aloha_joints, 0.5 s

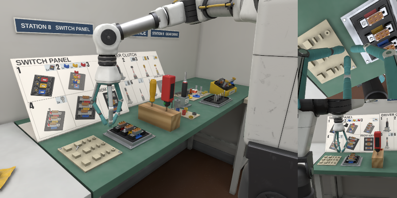R joints 98 40 -113 97 -86 71 33, 503 -132 80, -2 1 -100, -92 -38 1, 14, tips 0 -13 199, 12 7 200, -12 7 200. Torso joints 373. Camera 32 340 377, 52 -80 -30, -83 -55 4
[1.717, 0.697, -1.975, 1.692, -1.503, 1.240, 0.571, 0.08, 0.000, -0.013, 0.199, 0.012, 0.007, 0.200, -0.012, 0.007, 0.200, 0.373]

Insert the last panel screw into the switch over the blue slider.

[1.673, 0.611, -1.948, 1.616, -1.510, 1.236, -0.107, 0.08, 0.000, -0.014, 0.199, 0.012, 0.007, 0.200, -0.012, 0.007, 0.200, 0.379]
